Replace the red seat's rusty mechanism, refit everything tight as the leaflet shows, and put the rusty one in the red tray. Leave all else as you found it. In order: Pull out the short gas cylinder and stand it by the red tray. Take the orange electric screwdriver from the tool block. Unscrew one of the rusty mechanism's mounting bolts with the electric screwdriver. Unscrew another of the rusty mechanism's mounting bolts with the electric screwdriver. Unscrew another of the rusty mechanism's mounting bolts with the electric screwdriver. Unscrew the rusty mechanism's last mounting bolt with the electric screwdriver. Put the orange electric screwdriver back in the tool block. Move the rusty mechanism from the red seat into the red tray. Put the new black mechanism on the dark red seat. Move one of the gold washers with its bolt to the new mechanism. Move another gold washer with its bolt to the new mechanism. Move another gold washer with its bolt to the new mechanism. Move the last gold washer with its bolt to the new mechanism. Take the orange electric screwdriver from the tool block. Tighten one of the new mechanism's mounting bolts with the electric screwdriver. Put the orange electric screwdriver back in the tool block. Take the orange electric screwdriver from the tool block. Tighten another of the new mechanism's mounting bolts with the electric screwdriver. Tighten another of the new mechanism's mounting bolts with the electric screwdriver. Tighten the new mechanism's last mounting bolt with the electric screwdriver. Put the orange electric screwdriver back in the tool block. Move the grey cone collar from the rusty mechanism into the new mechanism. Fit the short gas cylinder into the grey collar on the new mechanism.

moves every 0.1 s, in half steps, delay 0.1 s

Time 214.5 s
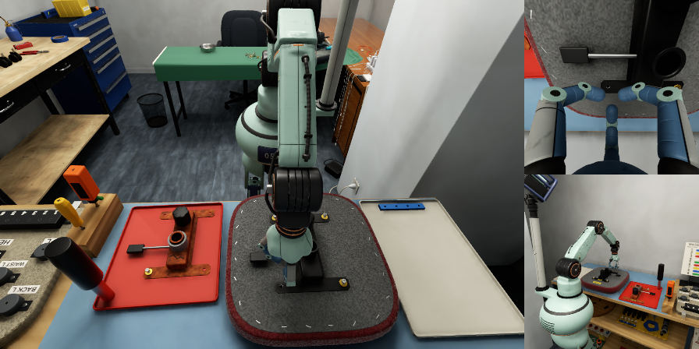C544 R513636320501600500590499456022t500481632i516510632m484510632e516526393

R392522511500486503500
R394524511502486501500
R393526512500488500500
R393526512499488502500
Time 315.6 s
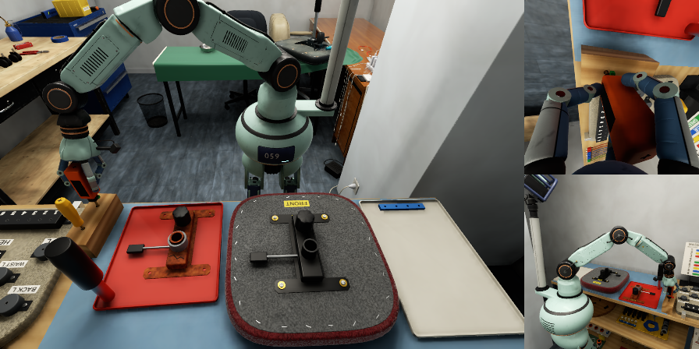C544 R375631380492595471467470410041t500477644i532506645m477521646e449529430

Rt500480502i508514501m482506500
Ri504512501m486502501
Rt500494500i500507500m494499500
hold
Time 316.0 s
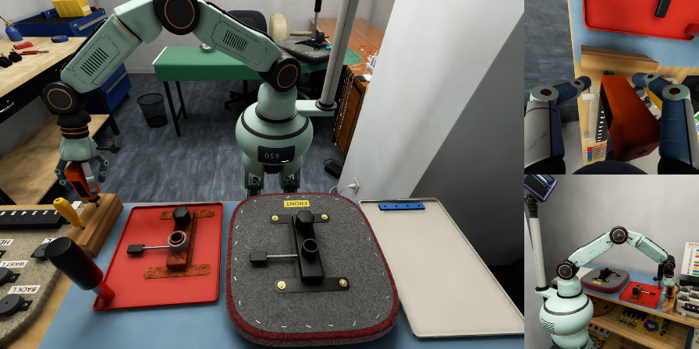C544 R375631380492595471467470410072t500457646i540519647m461525646e449529430

R498498499500498500500t500498501
R498494499500490500500i500501500m501499500
R497488497502480501500
R495480496503472503500
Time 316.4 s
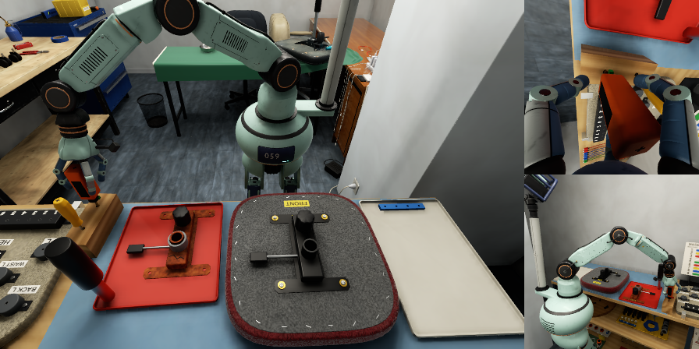C544 R375630380494595471472470409074t500455647i539522647m461523646e449529430

R496470499503470503500
R498442512502476501500
R499414523502484501500
R500400528502490501500
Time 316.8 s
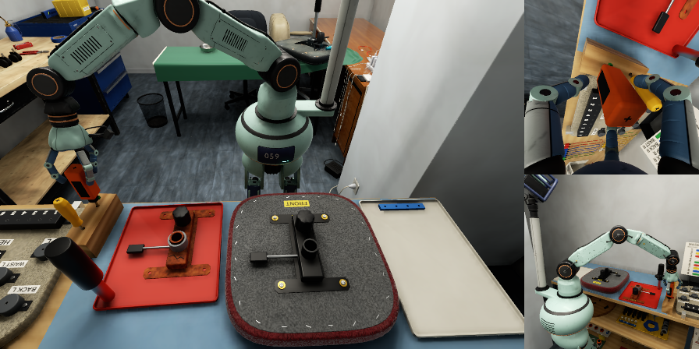C544 R374620381498596471491471405074t500455647i539522647m461523646e449528431

R502402525501490498500
R518418515503484500500
R536442501506476502500
R555482481507468504500
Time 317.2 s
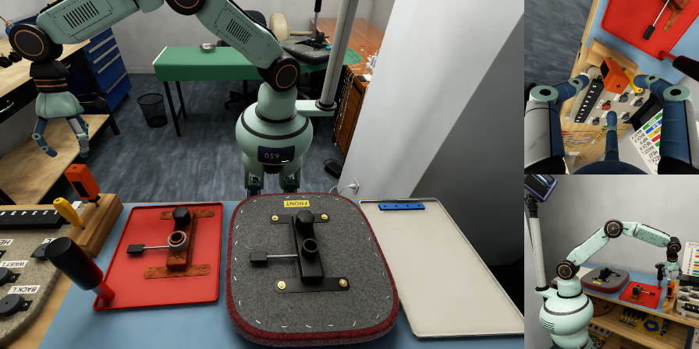C544 R377600385500596473502473404074t500455647i539522647m461523646e454519436

R568520465507466504500
R573540457507464504500
R574544458509464505500
R574542458509466505500
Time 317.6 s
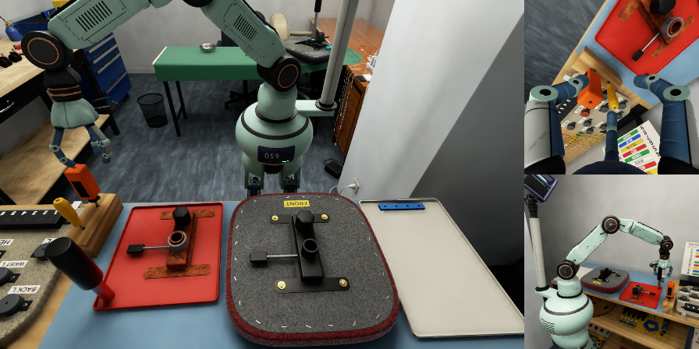C544 R392605378503598479527479406074t500455647i539522647m461523646e461515432

R576544456507464504500
R574544458507464504500
R571544458507466504500
R573542457509466505500
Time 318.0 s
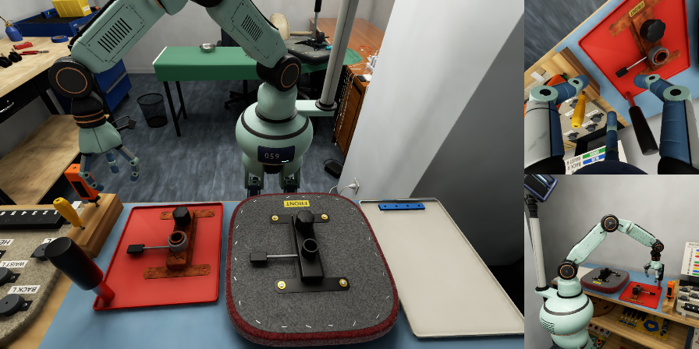C544 R408614369504599486552486416074t500455647i539522647m461523646e467514425

R574542458509466505500
R574544458506464505500
R574544458506464505500
R573542459507466504500
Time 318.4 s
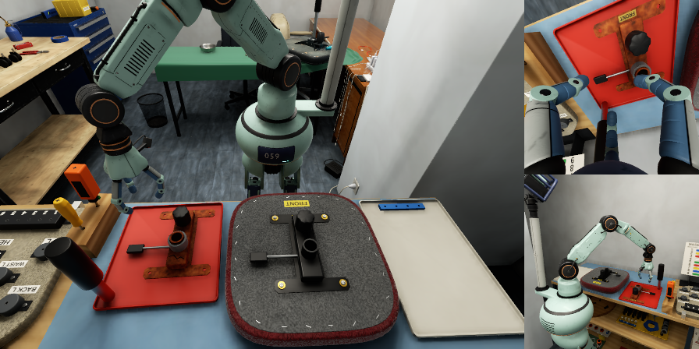C544 R424624360503600493573493432074t500455647i539522647m461523646e473515418

R569540461507468504500
R559534466506472502500
R547528472505478504500
R535520480503484503500
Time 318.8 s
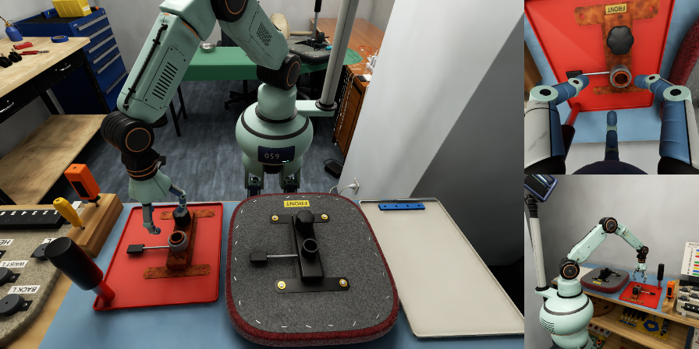C544 R438632352501600499587498450074t500455647i539522647m461523646e479518410

R524514486502488501500
R511508493
R504502498
hold
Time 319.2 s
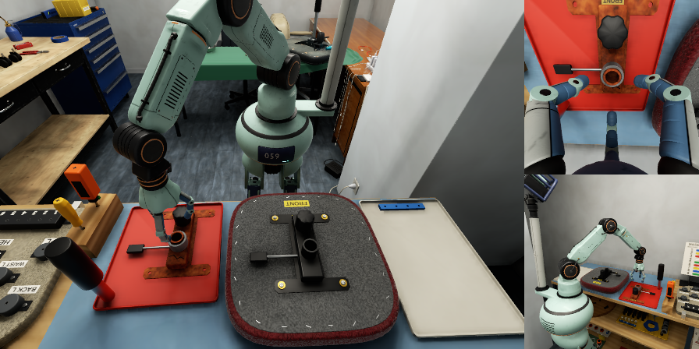C544 R442635349500600500590500457074t500455647i539522647m461523646e481520407

hold
R501530498t500504500i497499500m503498500
R501560498t500506499i492496499m507495499
R501576498t500503500i497499500m503498500
R501574498t500508498i490494498m509494498
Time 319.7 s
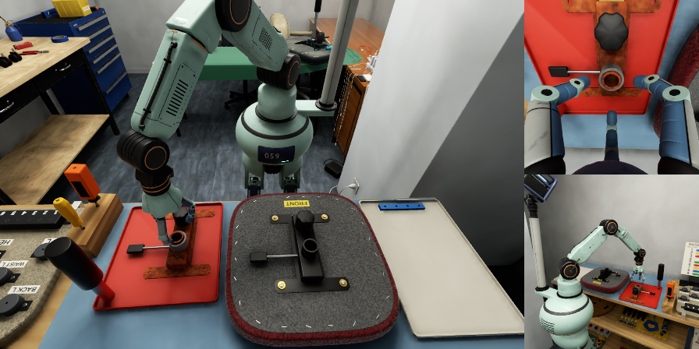C544 R442641349500600500590500457068t500458647i536521646m464521646e480523405

R500564500t500499500i502501500m499501500
R500544500
R502524501i505503501
R500508500
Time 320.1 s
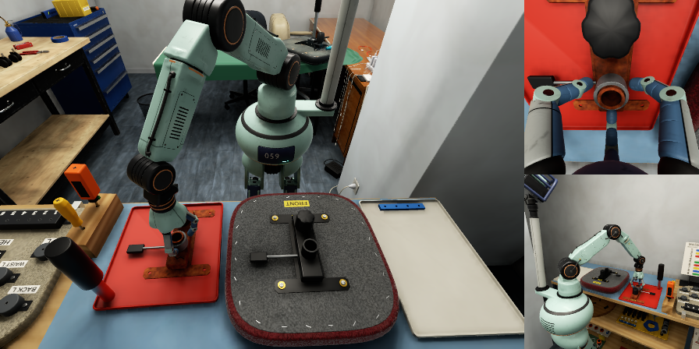C544 R442655349500600500590500457062t500460646i533519646m467519646e477531400

hold
hold
Rt500505500i496498500m503498501
hold
Rt500505500i496498500m504498500
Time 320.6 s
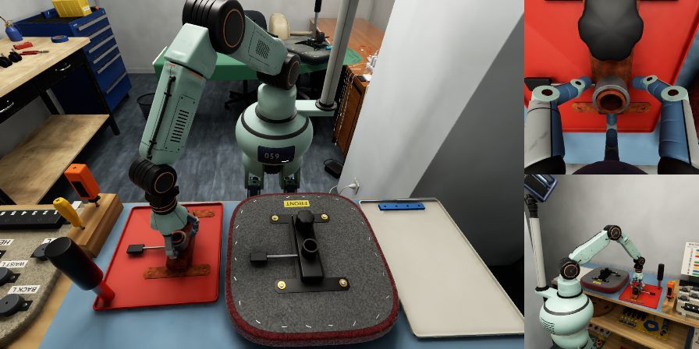C544 R442656349500600500590500457065t500460646i535520646m465520646e477531400

Rt500505500i496497500m504497500
Rt500505500i496497500m504497500
Rt500505500i496497500m504497500
Rt500505500i496498500m504498500
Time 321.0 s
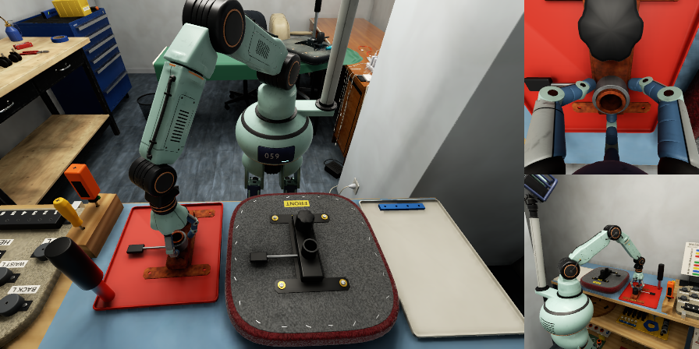C544 R442656349500600500590500457052t500466646i530517646m470517647e477531400

Rt500499500i496498500m501500500
Rt500504499i495497499m505497499
Rt500508497i490494496m510494496
R500498500t500513496i486492495m515491494
R500488500
R500476500i487493495
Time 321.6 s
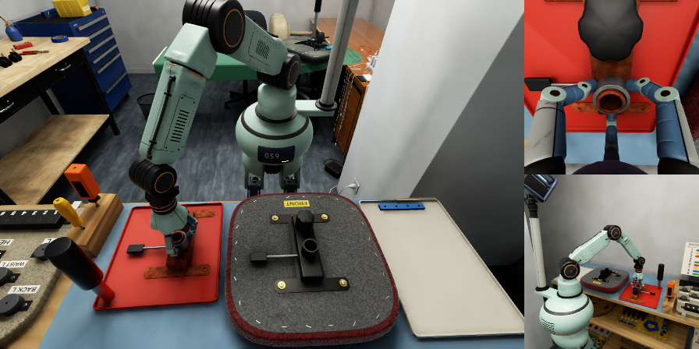C544 R442655349500600500590500457047t500468646i527515646m472516646e477531400

R500468500
R500468500
R500468500
R501466498
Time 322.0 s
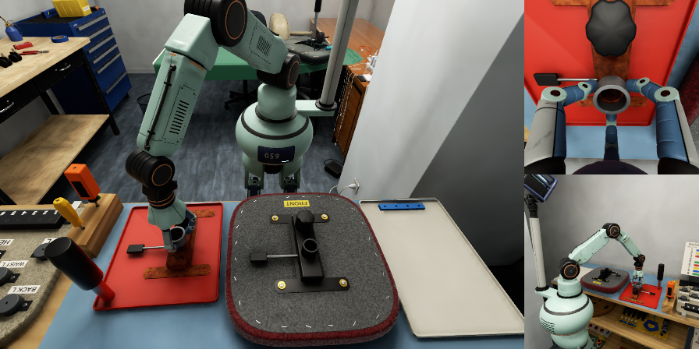C544 R442650349500600500590500457047t500469646i527515646m473516646e478528402

R508458499
R521452497
R552460491
R582472485
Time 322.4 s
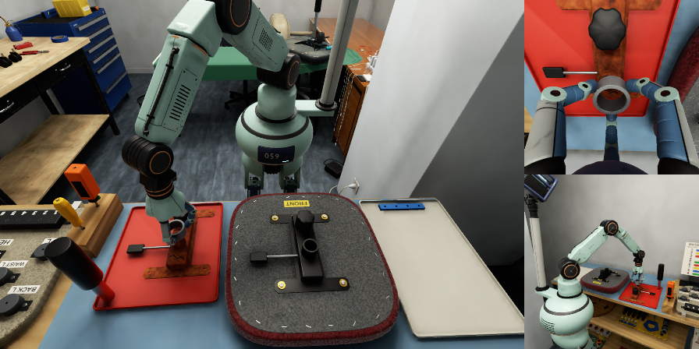C544 R445640349500600499590500457047t500469646i527515646m473516646e481522405

R599474481501502498500
R603474482
R605476483
R603476482
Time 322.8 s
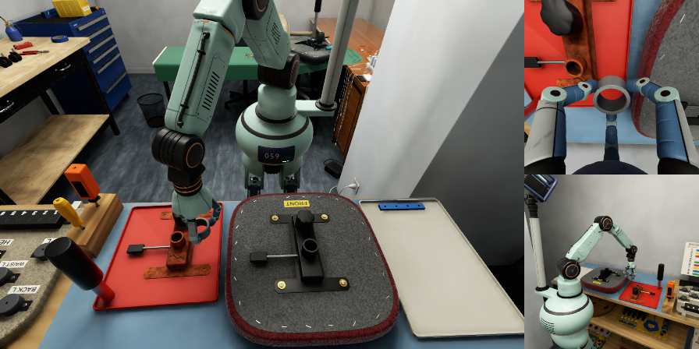C544 R465634345500600500590500456046t500469646i527515646m473516646e492516406

R603474482500502500500
R603474482
R605474481
R603476482500500497500
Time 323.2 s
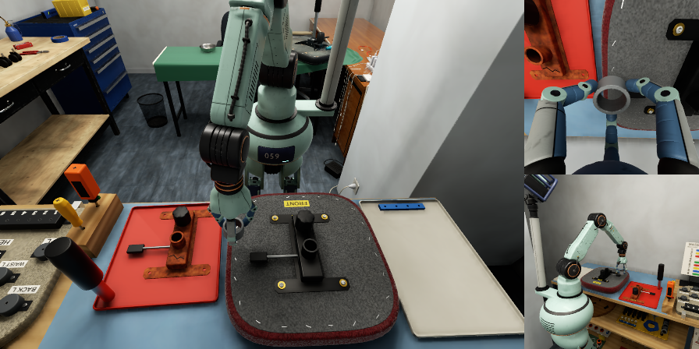C544 R487629341499600500589501455046t500469646i527515646m473516646e504511407

R603474482500502497500
R603476482
R601476482
R595476483
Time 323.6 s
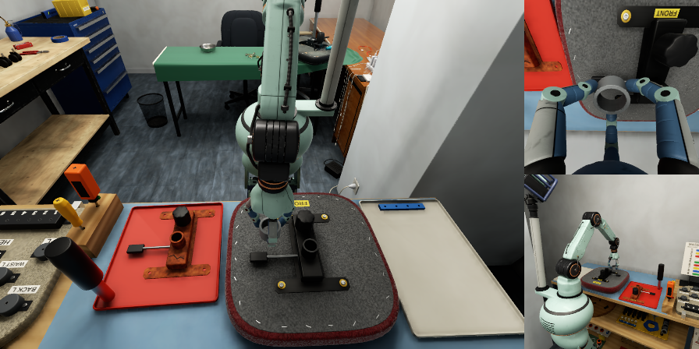C544 R510624337500600500589500454046t500469646i527515646m473516646e514510407

R582480485
R567484488501502498500
R549490491
R532494493
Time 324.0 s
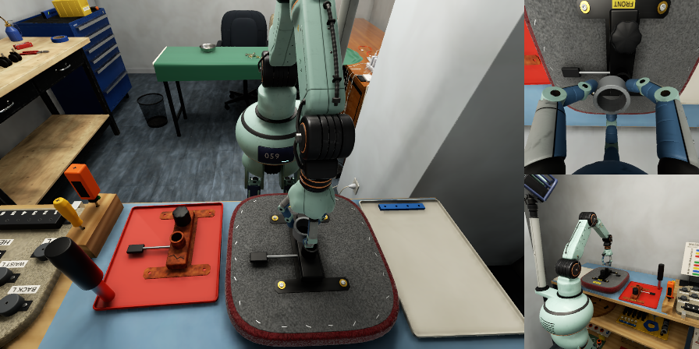C544 R528619334500600500588501453046t500469646i527515646m473516646e522510407

R515496497
R506498499m513491495
R500500500498500499500
hold
